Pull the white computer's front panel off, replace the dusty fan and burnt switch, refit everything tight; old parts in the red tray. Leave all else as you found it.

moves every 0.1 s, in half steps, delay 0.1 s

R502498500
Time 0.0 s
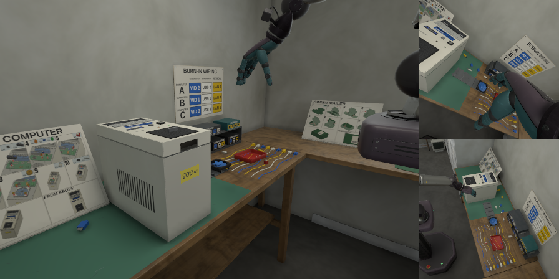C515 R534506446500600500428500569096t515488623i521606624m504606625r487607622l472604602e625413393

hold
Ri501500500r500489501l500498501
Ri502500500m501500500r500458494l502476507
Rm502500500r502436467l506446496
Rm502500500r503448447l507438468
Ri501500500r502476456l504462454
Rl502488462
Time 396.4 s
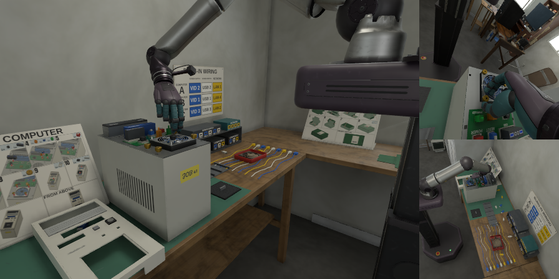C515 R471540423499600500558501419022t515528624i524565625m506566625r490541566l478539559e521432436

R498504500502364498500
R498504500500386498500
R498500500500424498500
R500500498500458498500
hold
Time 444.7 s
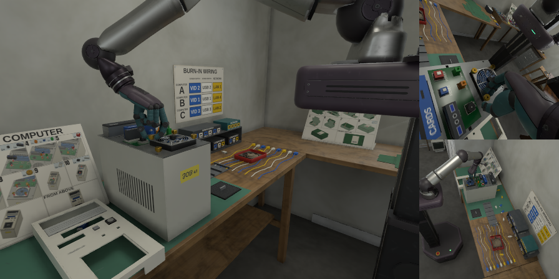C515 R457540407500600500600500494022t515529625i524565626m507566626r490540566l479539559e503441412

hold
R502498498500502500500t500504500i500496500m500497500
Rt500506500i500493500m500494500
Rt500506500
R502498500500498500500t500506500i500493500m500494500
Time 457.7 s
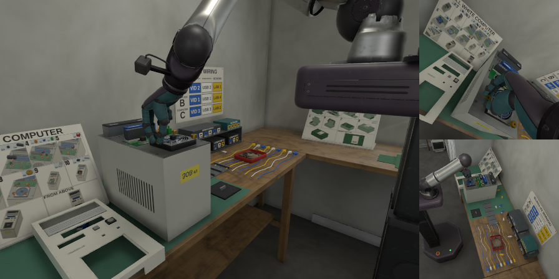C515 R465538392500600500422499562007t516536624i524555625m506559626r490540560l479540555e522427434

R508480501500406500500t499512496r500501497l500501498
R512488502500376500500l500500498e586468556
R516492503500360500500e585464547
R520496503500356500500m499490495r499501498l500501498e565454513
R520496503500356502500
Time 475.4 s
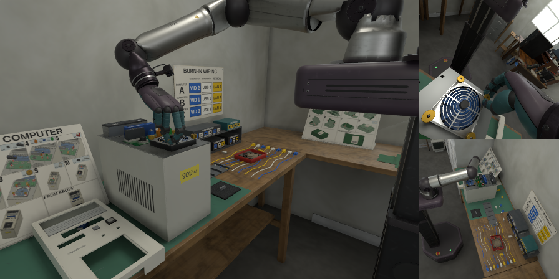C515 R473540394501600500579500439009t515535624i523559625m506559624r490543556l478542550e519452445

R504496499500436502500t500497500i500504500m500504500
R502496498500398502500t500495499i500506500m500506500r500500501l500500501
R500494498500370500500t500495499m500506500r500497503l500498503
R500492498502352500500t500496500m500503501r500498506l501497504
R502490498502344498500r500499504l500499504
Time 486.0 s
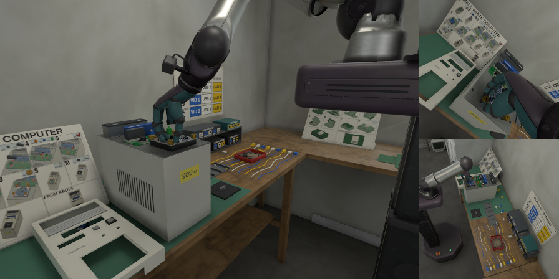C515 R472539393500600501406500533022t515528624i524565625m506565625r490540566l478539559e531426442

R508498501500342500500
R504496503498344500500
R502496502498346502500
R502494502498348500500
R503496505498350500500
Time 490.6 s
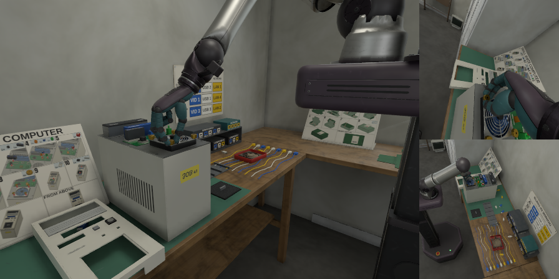C515 R473541394501600500402501479008t513534624i524558625m506556625r490542556l478542551e539423445

R504498499502658502500t503514495r500501499
R503498496504658503500
R503496496504658503500e389552428
R501496496504658501500
R501496496502658500500
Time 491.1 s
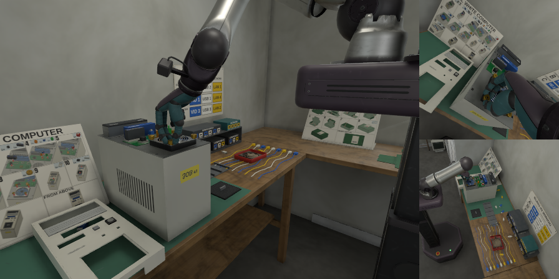C515 R473541394500600499436500576009t513534624i524558625m506556625r490543556l478542551e521432437

R501496496502658500500e423562440
R500496498502658500500
R500498498502658500500t505514495r500501500
R500498498500660500500
R500498498500660500500e478562500
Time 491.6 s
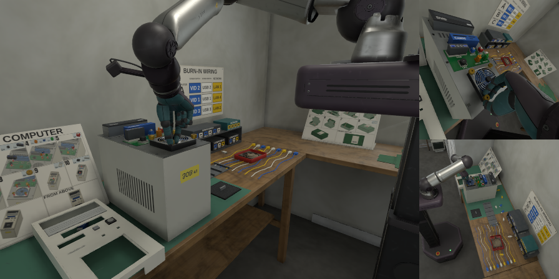C515 R473541393499600500537500593008t514534624i524558625m506557625r490543556l478542551e509444428

R500496500500660500500
R500498500500658500500
R500498502500658500500
R500498502498658500500
R502498502498656502500e547534577
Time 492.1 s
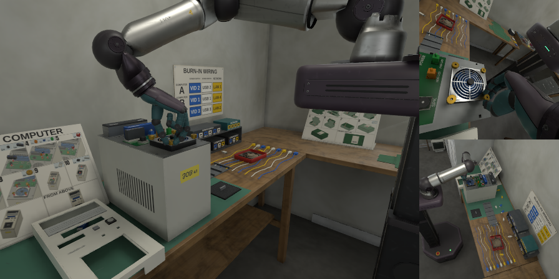C515 R473541393500600501599500512009t514534624i524558625m506556625r490543556l478542551e510452434

R502496502498642502500
R502498502498622502500
R502496502498582500500
R502498500500546500500
Rt506514496m500494497
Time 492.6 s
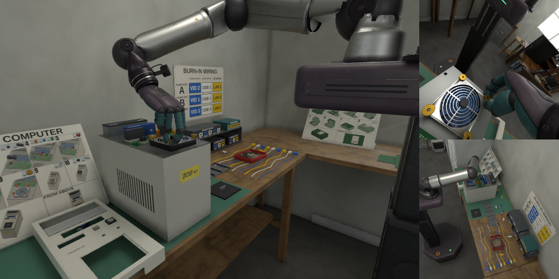C515 R473541394501600501581500442008t513534623i524556624m506558626r490543556l478542551e519455446

hold
hold
hold
R502500500500516502500
R502500500500532502500
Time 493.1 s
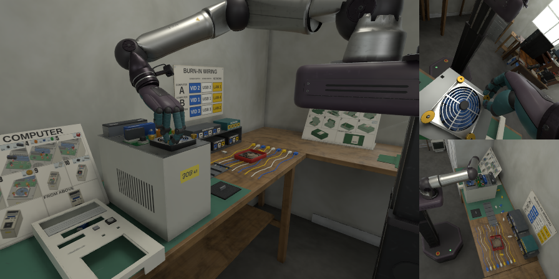C515 R473541394501600501579500438008t514534624i524556624m506557625r490543556l478542551e520455446

R502500500500546502500
R502498500499550504500
R502500500499552504500
R502498498500554502500
R502500498500554502500
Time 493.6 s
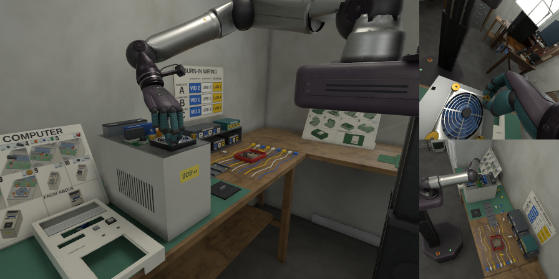C515 R473541394500600501555500416008t513534624i524556624m506558625r490543556l478542551e526453452

R502500500500552502500
R502500498500544502500
R502500500500534502500e527500519
R502500500500524502500t508514496i499497499
R502500498500520502500e521514518
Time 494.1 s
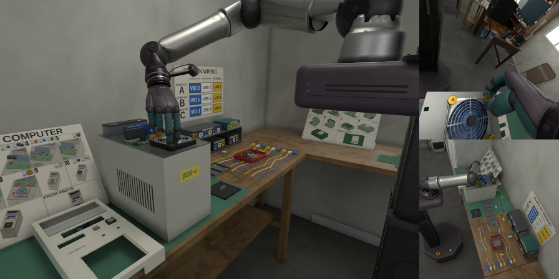C515 R473541394501600500530500404008t512534624i524556624m506558625r490543556l478542551e532452456

R502500498500518502500
R502500498500518502500e519518518
R500500498500518502500
R502498500500498500500t506515495m500491496e496500497
Rt500514495
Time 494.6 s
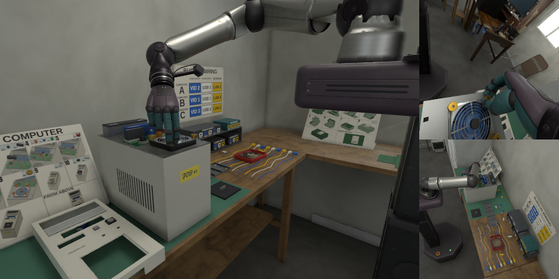C515 R474541394501600500519500402006t519536624i523555624m506558625r490543556l478542551e535454458

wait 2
Rt498513496
Rt498509497i500499500m499493497
Rt500502499m500498499
Rt500499500i500501500m500501500
Rt500497500i500503500m500503500
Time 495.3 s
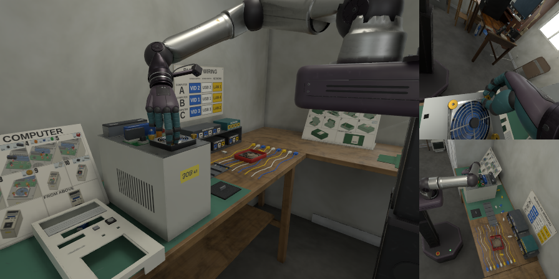C515 R473541394501600500524500403008t520535624i524556625m506560626r490543556l478542551e534453457

R502494500t500495500i500506500m500506500
R502476498500498502500t498480500i501521500m500519499r500500503l500500503
R498458498500492500500t497471500i500533500m500528499r500498506l501498505
R483450491500470500500t497464500i500538500m500535499r500496505l501497505
R462452483500446500500t498470499i499527500m500529500r500498505l501498504
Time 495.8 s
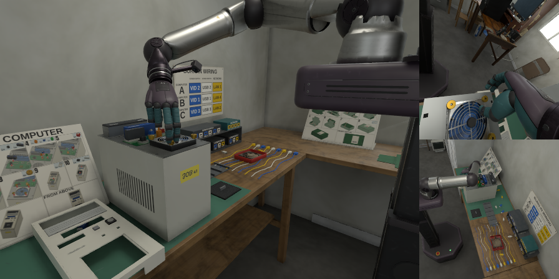C515 R473536394501600500528500404068t517507625i524589625m506589625r490541561l479540555e533451456

R444464474500420500500t498481498r500501503l500500503
R431472468500404500500i500506499r500501503l500500502
R427480467500396500500i500503499r500500502l500500502
R427484465500392500500
R431492468502392500500r500499501
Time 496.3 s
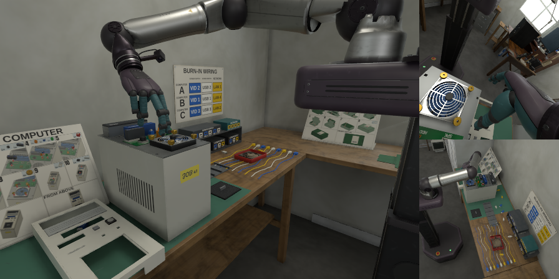C515 R459530388500600500578500437096t515488623i524605624m506606625r490541565l478539559e513456438

R434502468502390498500
R442518472502390498500r500500501
R450534475502390498500
R459552479502392500500e455518376
R464564484502390500500
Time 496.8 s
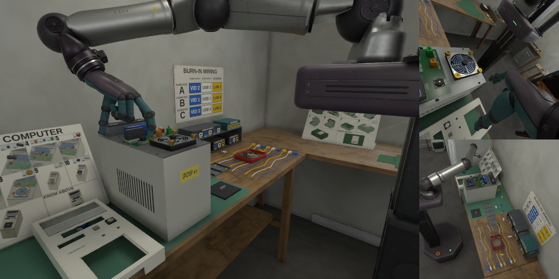C515 R448535383500600500600500506096t515488623i524606624m506606625r490540566l479539559e498462412

R468572486502390500500
R468576486502390500500
R468578488502390500500
R468578488502390500500
R468578486502390500500
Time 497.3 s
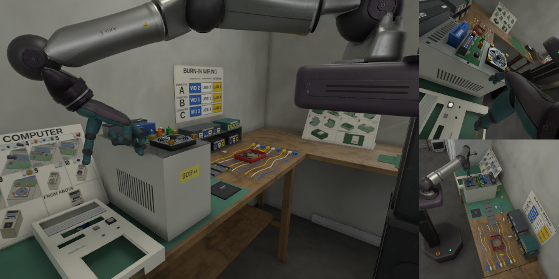C515 R441549380500600501570500572096t515488623i524606624m506606625r490540566l479539559e494465398

R468578486502390500500
R470578487502388500500
R470578487502388500500
R470578487502388502500
R470580487502390502500
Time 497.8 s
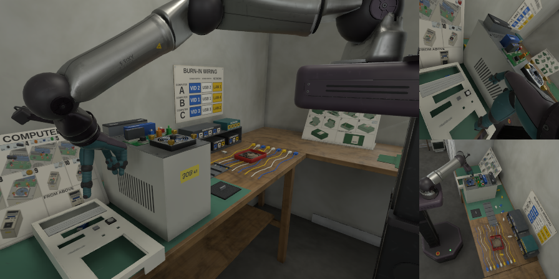C515 R434565377500600502503498600096t515488623i524606624m506606625r490540566l479539559e494466396

R470580487502390500500
R470578487500390500500
R472574487500396500500
R478570488500406500500
R485568491500432500500
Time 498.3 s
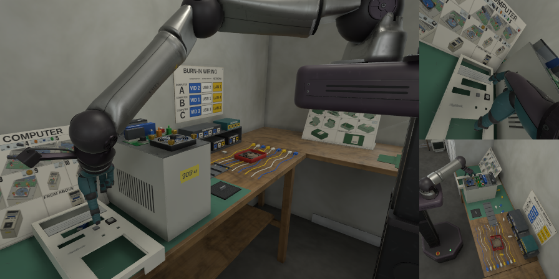C515 R427580374499600502437498577096t515488623i524606624m506606625r490540566l479539559e494469400

R493562495500456502500
R498546498
hold
hold
hold
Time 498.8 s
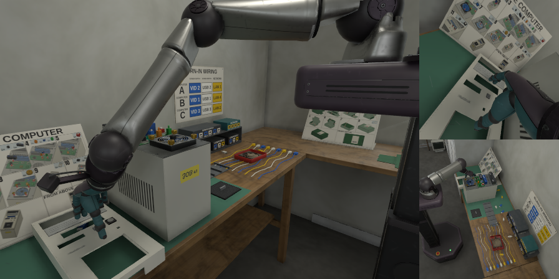C515 R426588374498600501423497564096t515488623i524606624m506606625r490540566l479539559e494473400

hold
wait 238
R506512501500500498500
R508524503
R508534503
R506532503
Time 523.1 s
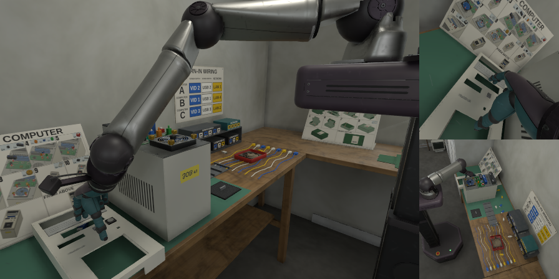C515 R426591374499600501423498564096t515488623i524606624m506606625r490540566l479539559e494475400

R504530501498500500500
R504524501
R504516501
hold
hold
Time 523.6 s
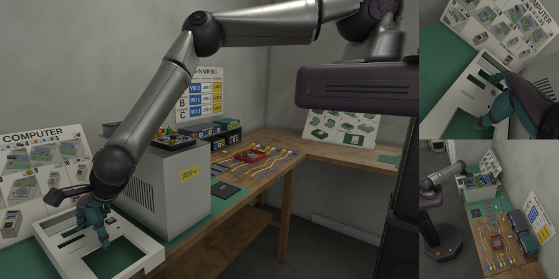C515 R427596374499600501423499564096t515488623i524606624m506606625r490540566l479539559e495479399

hold
hold
R502498500
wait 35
R502500500
R502502500
hold
hold
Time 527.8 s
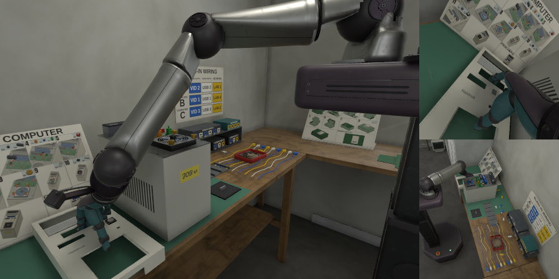C515 R427597374499600501423499564096t515488623i524606624m506606625r490540566l479539559e495480399

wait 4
Rt500510502i500491501m500495500
hold
Rt500509501i500492501m500495500
R502498500500498500500t500501500i500499500m500495500
Rm500495500
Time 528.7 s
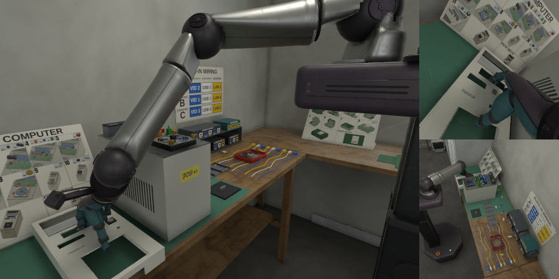C515 R427597374499600501423499564092t515494624i524600625m506601625r490540566l479539559e495480399

R502496500500500500500i500499501m500495500
Rt500510502i500495501m500499500
R502496500500500500500t500519502i500490501m500495500r500500497l500500498
Rt500528502i499486502m500490501
Rt501528501i499486501m500488500r500500497l501500497
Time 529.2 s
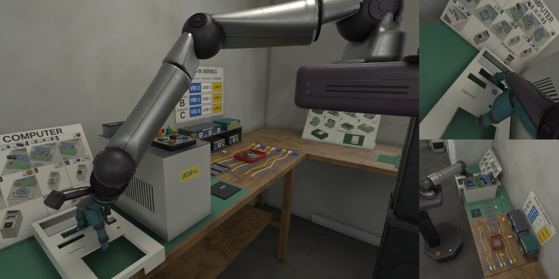C515 R427597374499600501423499563089t515495624i524599625m506599625r490540564l478539558e495480399

R502494500i499485502r500500497
R502490500t501526501r500500497l501501498
R502484500r500500497l501501498
R502480500
R504474501r500500497l500500498
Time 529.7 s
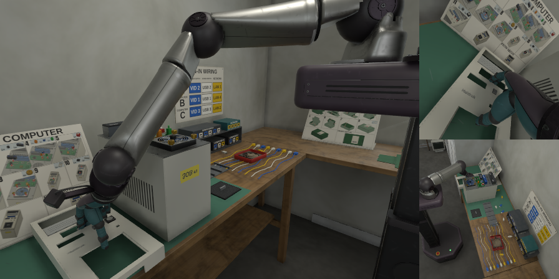C515 R426596374499600501423499563088t515496624i524599625m506598625r490540560l479540555e495479399

R504468501
R504464501i499484502r500501497l500500498
R502464500
R502472500
Rr499501499l500501499
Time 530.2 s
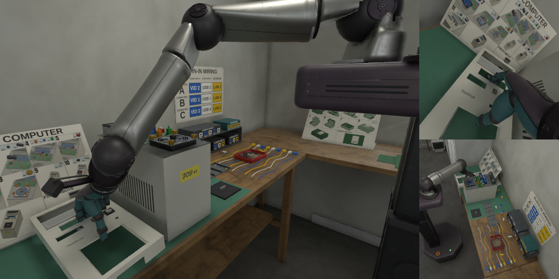C515 R426590374499600501423499563088t515496624i524599625m506598625r490541557l479540552e494474401

hold
hold
Rr500502499l500501499
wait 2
R504486499500502502500
R504476499497502504500
R506458499495504505500
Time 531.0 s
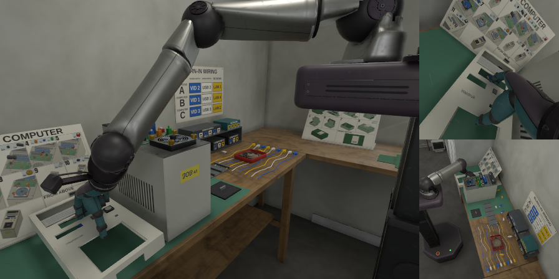C515 R427589374499600500423499564088t515496624i524599625m506598625r490543556l478542551e495472401

R506442501493504505500
R506426501491504505500
R506412503
R504402501
R504394501498500502500
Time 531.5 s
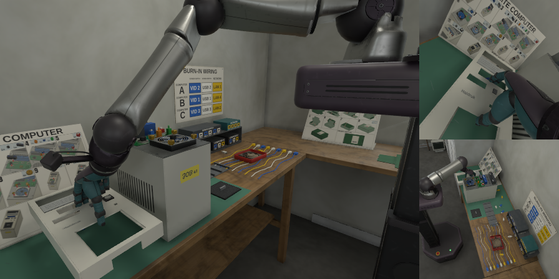C515 R427577374496600496424500565088t515496624i524599625m506598625r490543556l478542551e496461406

R504390501
R504388501
R502388502
R502390502e525434519
R502388500
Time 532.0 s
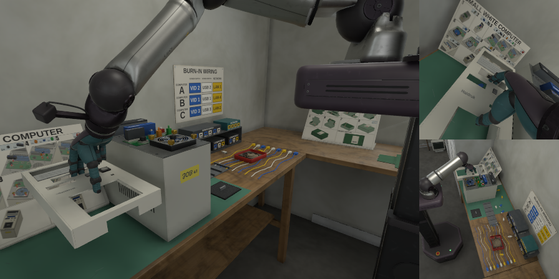C515 R427556374495600495424500565088t515496624i524599625m506598625r490543556l478542551e500446409

R504390503
R502388500
R504390503
R508392512
R516398525
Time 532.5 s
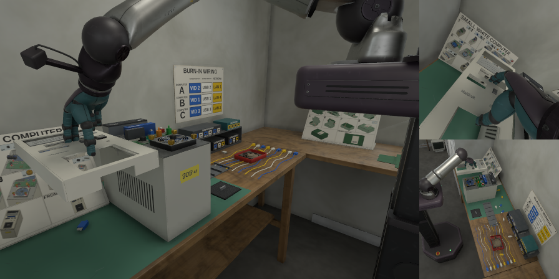C515 R427535375495600495424500565088t515496624i524599625m506598625r490543556l478542551e507433412

R528416548
R539436568
R546462583
R551480590
R553492592e553472556
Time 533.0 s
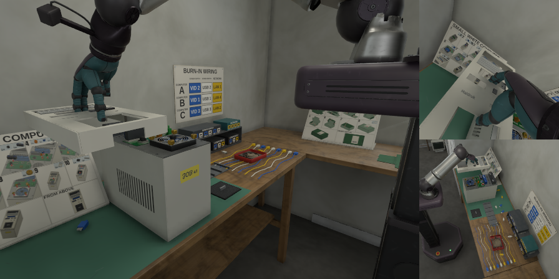C515 R432521385495600495424500565088t515496624i524599625m506598625r490543556l478542551e517422421

R555496595
R555498595
R554498597
R555498595
R554498597
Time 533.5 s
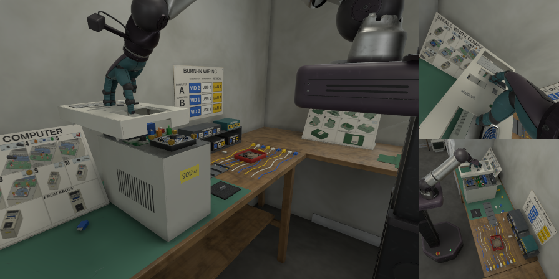C515 R442521404495600495424500565088t515496624i524599625m506598625r490543556l478542551e529417431

R553498594
R551500590
R542512574
R535526555e521510528
R521536532t502525501e502522525
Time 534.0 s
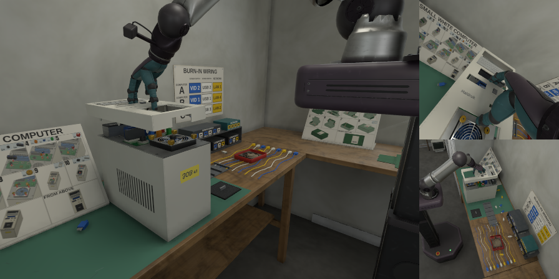C515 R451522421495600495424500565088t515496624i524599625m506598625r490543556l478542551e538414437

R513540517
R507538505
R504534501
hold
R502510500
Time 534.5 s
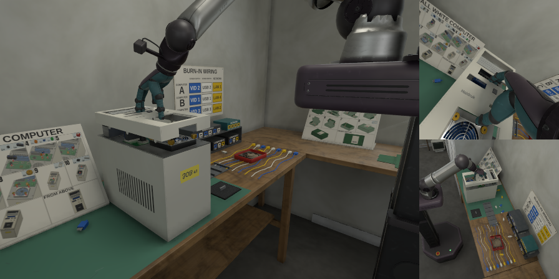C515 R453530424496600495424500565088t515496624i524599625m506598625r490543556l478542551e536418440

hold
hold
hold
R504500501500500502500
R506504501499500504500
R506508501
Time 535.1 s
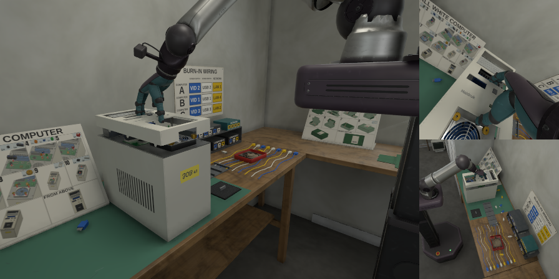C515 R453531424495600495424500565088t515496624i524599625m506598625r490543556l478542551e536419440

R506510501499498506500
R506510501499498506500
R506508501499498506500
R506504501
hold
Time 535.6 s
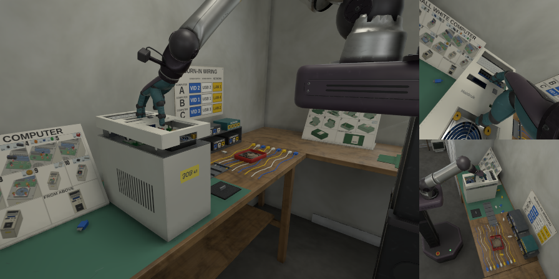C515 R453534424492600494424498565088t515496624i524599625m506598625r490543556l478542551e536421442

hold
hold
R504498501
R504500499500500502500
R504502499501500504500
R504504499
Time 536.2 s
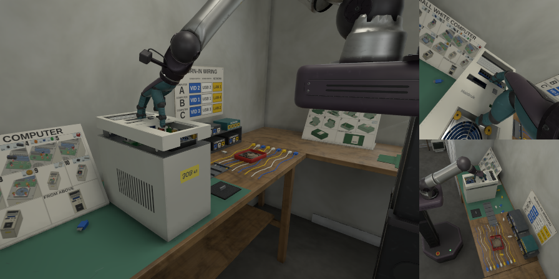C515 R454535424491599494424497565088t515496624i524599625m506598625r490543556l478542551e536421442

R504506499
R504506499
R504506499
R504504499502500502500
R504504501
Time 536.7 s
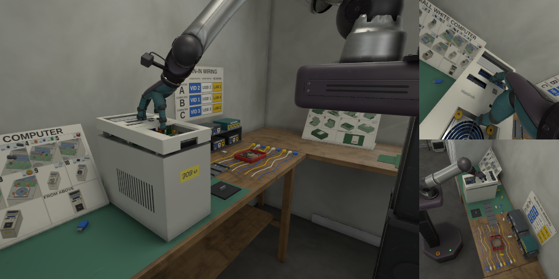C515 R454536424490599495424496565088t515496624i524599625m506598625r490543556l478542551e535423443

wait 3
R502496500
hold
hold
Rt500525502
hold
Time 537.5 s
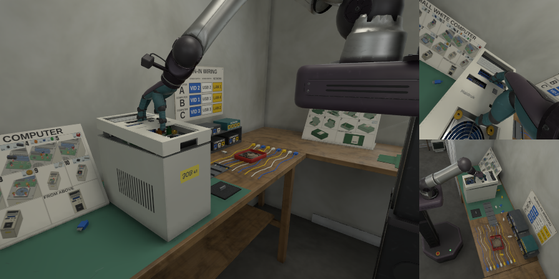C515 R454536424489599495424495564088t516495624i524599625m506598625r490543556l478542551e535423443

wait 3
R504498501t500516502i500491502m500494501
Rt500503500i500499500m500499500
Rt500498500i500502500m500502500
Rt500496500i500504500m500504500
Rt500494499i500507499m500508500r500499501l500499501
Rm500507500r500499502
